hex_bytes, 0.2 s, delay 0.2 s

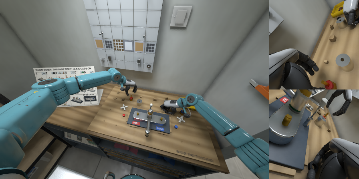R 235 569 376, 0 100 0, -80 0 60, 9, tips 18 29 106, 18 63 108, 6 44 70. L -28 485 496, 0 100 0, -78 0 -62, 42, tips 15 -18 124, 24 -75 125, 6 -75 125. Base. Camera 578, 0 67 74, 100 0 0

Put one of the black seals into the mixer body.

813818720800800800FFF8008008007FE8027F28008007F2800800800800800800902800800800800800800800800800800800800
